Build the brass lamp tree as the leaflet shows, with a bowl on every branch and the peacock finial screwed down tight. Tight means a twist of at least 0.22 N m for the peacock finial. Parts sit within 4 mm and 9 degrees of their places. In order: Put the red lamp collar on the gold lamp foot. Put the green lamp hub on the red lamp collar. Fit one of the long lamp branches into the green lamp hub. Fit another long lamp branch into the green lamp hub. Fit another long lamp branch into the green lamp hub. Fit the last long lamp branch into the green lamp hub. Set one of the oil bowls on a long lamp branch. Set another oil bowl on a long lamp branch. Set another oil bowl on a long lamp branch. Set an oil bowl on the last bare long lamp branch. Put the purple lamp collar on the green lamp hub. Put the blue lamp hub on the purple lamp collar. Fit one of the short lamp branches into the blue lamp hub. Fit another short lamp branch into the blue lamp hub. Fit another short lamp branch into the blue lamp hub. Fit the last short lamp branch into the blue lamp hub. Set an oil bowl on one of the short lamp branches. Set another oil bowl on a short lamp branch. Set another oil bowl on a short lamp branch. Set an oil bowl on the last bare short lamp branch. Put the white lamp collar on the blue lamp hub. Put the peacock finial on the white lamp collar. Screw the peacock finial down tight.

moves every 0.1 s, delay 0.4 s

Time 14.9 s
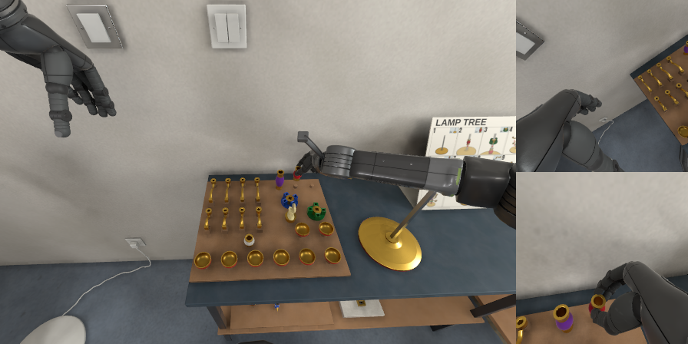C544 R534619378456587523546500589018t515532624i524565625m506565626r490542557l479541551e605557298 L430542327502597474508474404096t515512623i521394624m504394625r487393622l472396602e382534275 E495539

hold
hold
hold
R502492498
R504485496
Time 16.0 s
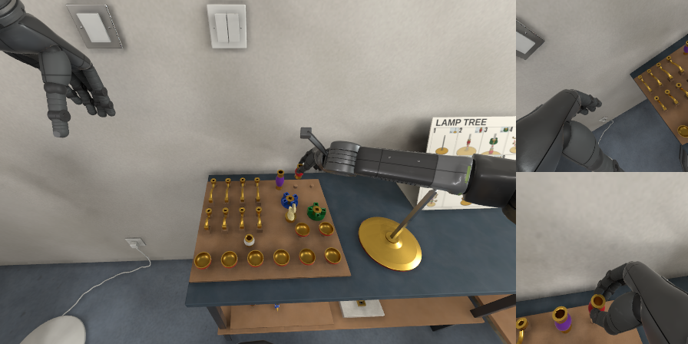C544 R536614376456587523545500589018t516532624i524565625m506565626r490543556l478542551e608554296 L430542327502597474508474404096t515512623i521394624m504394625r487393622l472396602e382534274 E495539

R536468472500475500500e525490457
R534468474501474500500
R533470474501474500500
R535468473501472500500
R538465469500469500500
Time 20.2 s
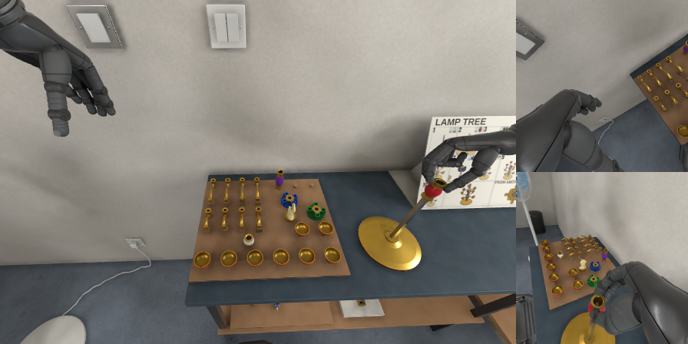C544 R597581328464588468427495568018t515531624i524564625m506564625r490543556l478542551e634550252 L430541327502597474508474404096t515512623i521394624m504394625r487393622l472396602e381533275 E495539

R499538500
R499538500
R499536500e499502507
R499535499e499499508
R499528499e498500507
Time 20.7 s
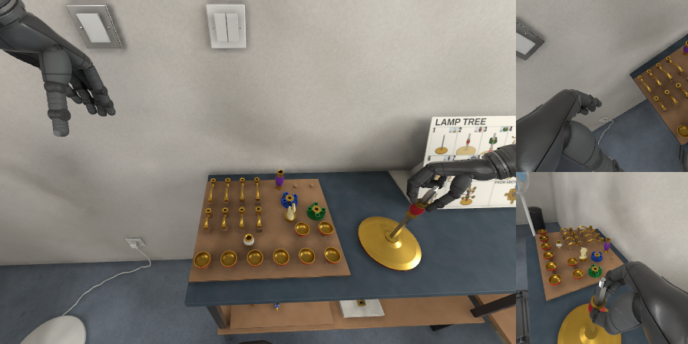C544 R597599328464588468427495568018t515531625i524564625m506564625r490543556l478542551e635552252 L430541327502597474508474404096t515512623i521394624m504394625r487393622l472396602e381533275 E495539

R499523499
R499517499
R499512500
R499508499
R499507499
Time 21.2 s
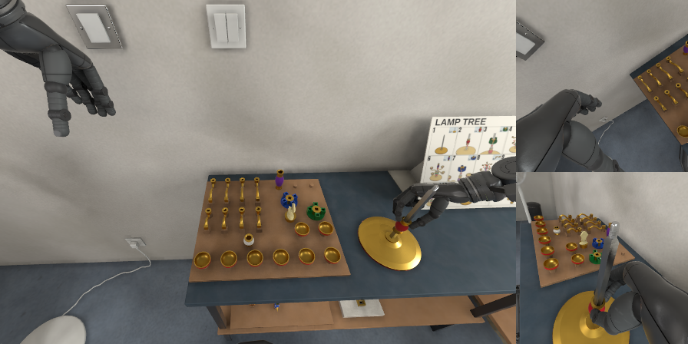C544 R597617328464588468427494568018t515531625i524564625m506564625r490543556l478542551e634553256 L430541327501597474508474404096t515512623i521394624m504394625r487393622l472396602e381533275 E495539

hold
hold
hold
R499499499t500515496i499494499m500491496
Rt500505499i500498500m500497499
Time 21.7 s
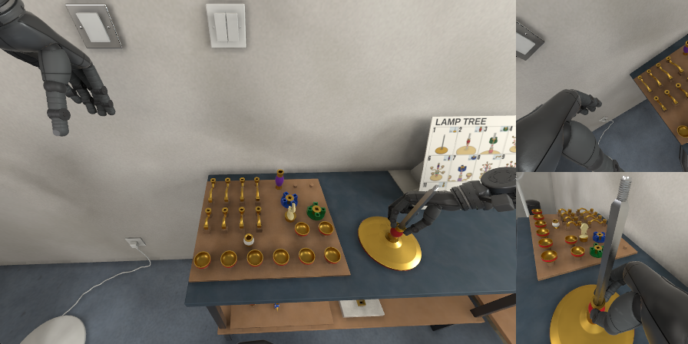C544 R597624327464588468427495568018t515531625i524564625m506564625r490543556l478542551e633554258 L430541327502597474508474404096t515512623i521394624m504394625r487393622l472396602e381533275 E495539

Rt500499500i500501500m500501500
Rt500499500
Rt500498500i500502500m500502500
Rt500498500i500502500m500503500
Rt500493500i500506500m500506500r500499501l500499501
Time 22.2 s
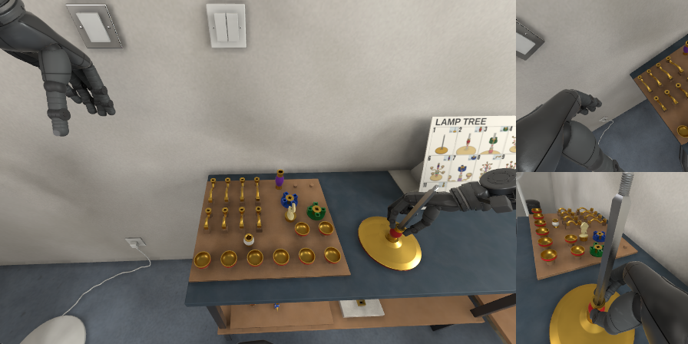C544 R597624328464588468427495568020t515530625i524566625m506565625r490543556l478542551e633554258 L430541327502597474508474404096t515512623i521394624m504394625r487393622l472396602e381533275 E495539

Rt500490500i500509500m500508500r500499502l500500503
Ri500506500r500498506l500499504
Ri500502500r500499504l501497504
Rr500497504l501498505
Rr500498504
hold
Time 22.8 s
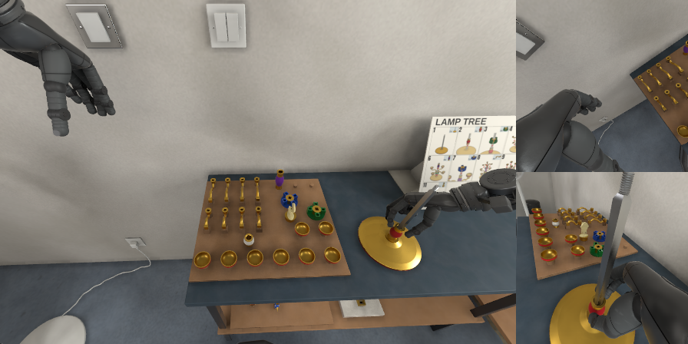C544 R597624327464588468427495568034t515523625i524572625m506571625r490542557l478541552e633554258 L430541327502597474508474404096t515512623i521394624m504394625r487393622l472396602e381533275 E495539

Rl500500502
Rr500501501
Rr500501501
R500498500r500501501
R503494504
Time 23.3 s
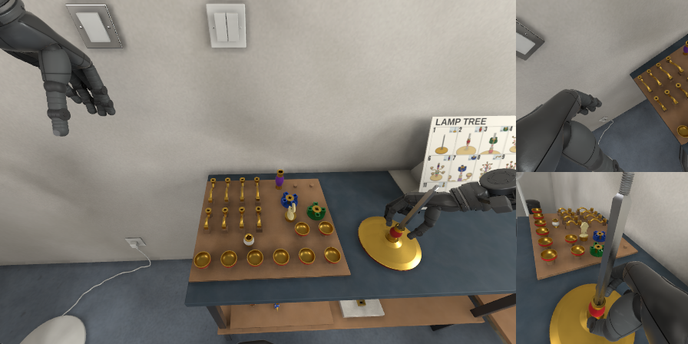C544 R597624327464588468427495568041t515519625i524575625m506574625r490539565l478539559e633554258 L430541327502597474508474404096t515512623i521394624m504394625r487393622l472396602e381533275 E495539

R507489509
R509483515
R508480517
R505484513
hold
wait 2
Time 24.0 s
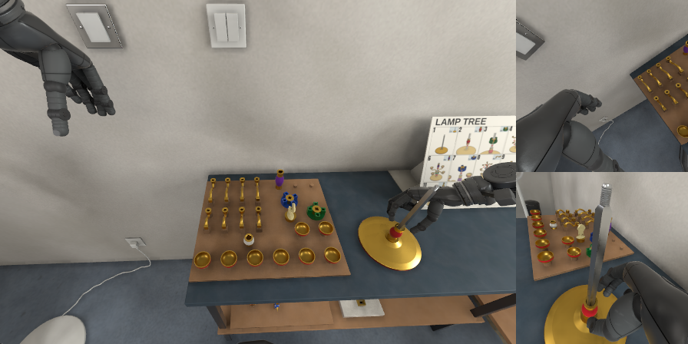C544 R600621331464588468427494568041t515519625i524575625m506574625r490540566l478539560e632554260 L430541327502597474508474404096t515512623i521394624m504394625r487393622l472396602e381533275 E495539

hold
Rt500497500i499504501m500496498
Rt500488501i497515502m499483487
Rt500477500i494522501m499471468
Rt500474498i493523498m500477459
Rt500481497i494515496m501489467
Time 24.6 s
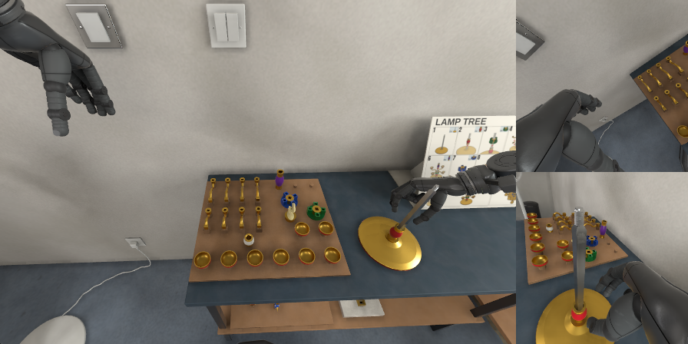C544 R601617334464588468427494568041t515519625i524575625m506574625r490540566l478539560e631554263 L430541327502597474508474404096t515512623i521394624m504394625r487393622l472396602e381533275 E495539

Rt500491498i498507498m501497486
Ri499504498m501499494
Ri500503499m500500496
R499497499t500502501i499494501
R499491499500501499500t500508502i500488502m500500499
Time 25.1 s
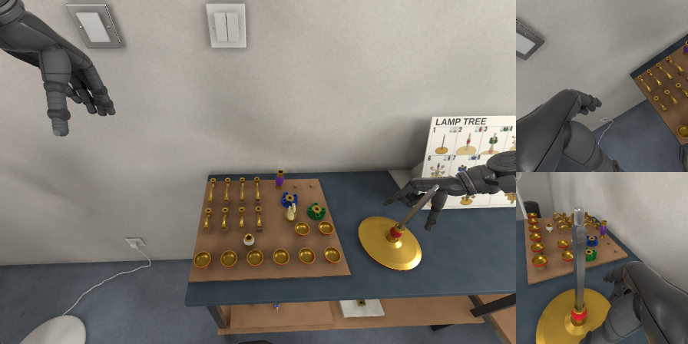C544 R601617334464588468427495568069t515489623i516602625m506544579r490540566l478539560e631554263 L430541327502597474508474404096t515512623i521394624m504394625r487393622l472396602e381533275 E495539

R499484499499502498500t500512501i500484501
R499473499498503497500t500513501i500488500
R499464499497504497500t500509500i500489500
R499453500495507496500i500488500
R499446500493509494500t500503498i500490500
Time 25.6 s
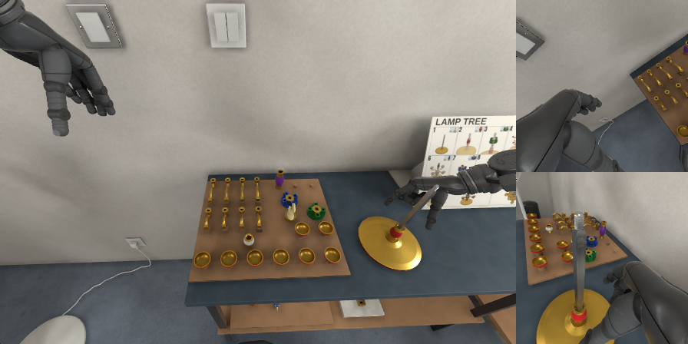C544 R601616334464588469427495568062t515492624i515595626m506543574r490540566l478539560e632553262 L430541327502597474508474404096t515512623i521394624m504394625r487393622l472396602e381533275 E495539

R498439500492512493500t500508500i500495500
R498435500490514493500t500511500i500498500
R499434500489516494500t500511500e498484504
R497435500489517495500t500501500i500495500l501500499e496481507 Le500498498
R491443501491517496500t500506499i500489498m500500498r500500498l501500498
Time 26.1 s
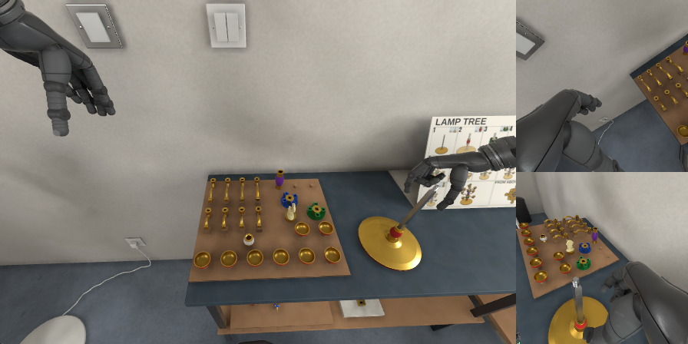C544 R601595334467588465435506576039t515506624i515577625m506543574r490540566l478539560e633550258 L430541327502597474508474404096t515512623i521394624m504394625r487393622l472396602e381533275 E495539

R483453502492517497500t500503500i500501500m500501500r500500501l501500500
R471465505494517498500m500500501r500500501l500500501
R460478507495519499500m500500501l500500501
R450492509497522500500
R447505509499524501500
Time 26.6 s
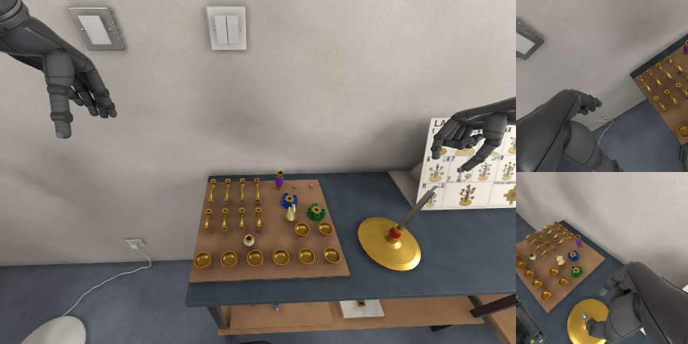C544 R599566335465585461460524588024t515517624i515569625m506543573r490540565l479539559e632544259 L430542327501597474508474404096t515512623i521394624m504394625r487393622l472396602e381534275 E495539

R451520507502526500500
R459533505504527500500
R469547502506529499500e504508488
R475556500508531498500
R478560499509531496500
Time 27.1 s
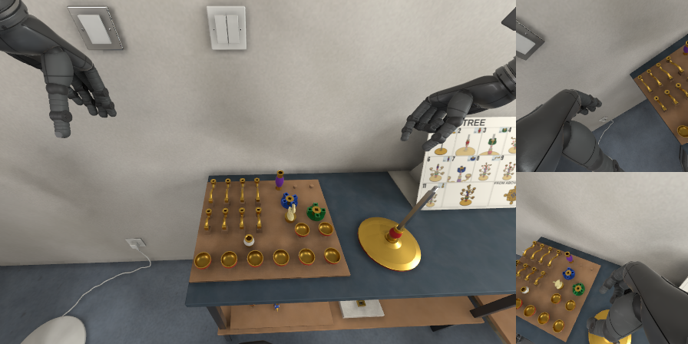C544 R578561340453583471493530595026t515518625i515575626m506543574r490540566l479539560e631540262 L430542327502597474508474404096t515512623i521394624m504394625r487393622l472396602e381533275 E495539

R478562499510530495500
R478562501510528494500
R478560501510526494500
R479555502508522494500e474506553
R481550502507518495500e471510552
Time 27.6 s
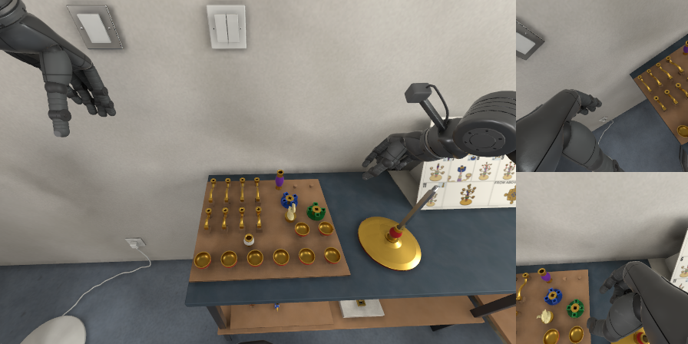C544 R563586342451587505541518589026t515518625i515576626m506543574r490540566l479539560e632544259 L430541327502597474508474404096t515512623i521394624m504394625r487393622l472396602e381533275 E495539

R486542503505512497500e473513541
R490534503503508498500e480513529
R494524503e486515517
R496518502e493518508
R499509501
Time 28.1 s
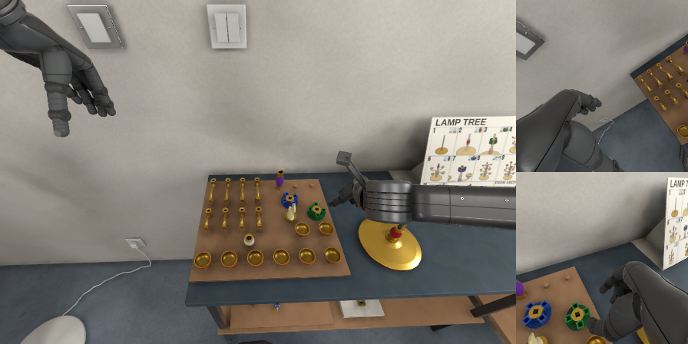C544 R554614343466588533572502569026t515518625i515576626m506543574r490540566l479539560e623547280 L430542327502597474508474404096t515512623i521394624m504394625r487393622l472396602e382533275 E495539

R500502500
hold
R500499499
hold
hold
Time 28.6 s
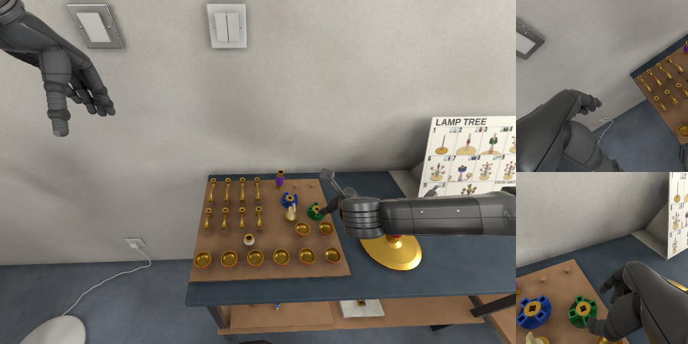C544 R552624345469588536575500566026t515518625i515576626m506543574r490540566l479539560e617554288 L430541327502597474508474404096t515512623i521394624m504394625r487393622l472396602e382533275 E495539

hold
hold
R501499499
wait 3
R496503502
R493507506
R489513510
R489516511
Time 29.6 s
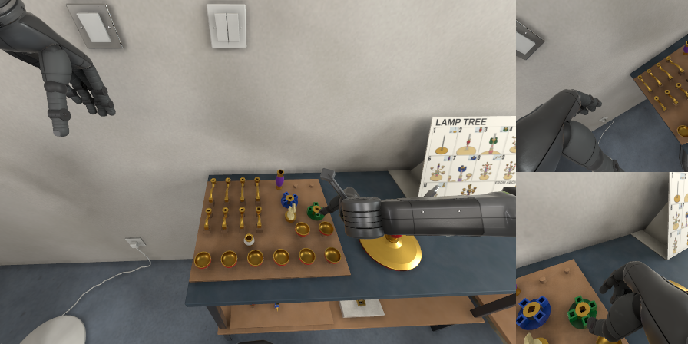C544 R552624345469588536575500566026t515518625i515576626m506543574r490540566l479539560e617554287 L430541327502597474508474404096t515512623i521394624m504394625r487393622l472396602e382533275 E495539

R491518508
R496517504t500504500i500497500
R499515500t500506500i500495500
R500510500t500506500i500495500
R500506499t500505500i500495500e500508499
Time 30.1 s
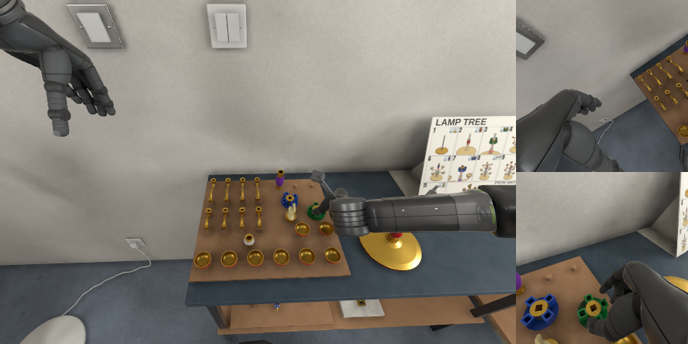C544 R548630349469588535575500566026t515518625i515576626m506543574r490540566l479539560e613557292 L430541327502597474508474404096t515512623i521394624m504394625r487393622l472396602e382533275 E495539

Rt500505500i500495500e501508497
Rt500505500i500495500
Rt500505500i500495500
Rt500504499i500496499
Rt501512496i501489496m500500498r500500498l500500498
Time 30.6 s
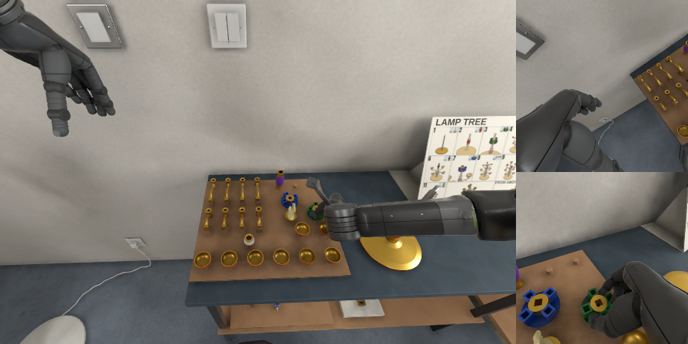C544 R547636350469588535575500566016t515526625i516569626m506543574r490540566l479539560e611562293 L430541327502597474508474404096t515512623i521394624m504394625r487393622l472396602e382533275 E495539

Rt501519494i502482494m500500497r500500497
R500498499t502520494i503480494m500500497r500500497l501500497
R500492499m500500497r500500497
R500486499i503481494m500500497r500500497l501501497
R500481499m500500497r500500497
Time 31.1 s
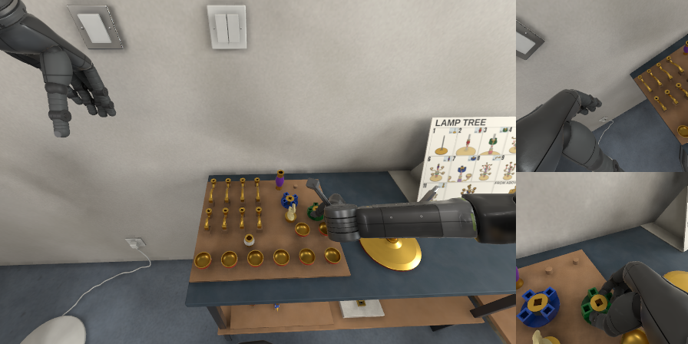C544 R547637350469588536575500566011t515529624i515566625m506543573r490540565l479539559e611563293 L430542327502597474508474404096t515512623i521394624m504394625r487393622l472396602e382533275 E495539

R500480499m500500497r500500497l500500498
R500478499m500500497r500500497l500500498
R500479500
R500485500m500500497r499501498l500501498
hold
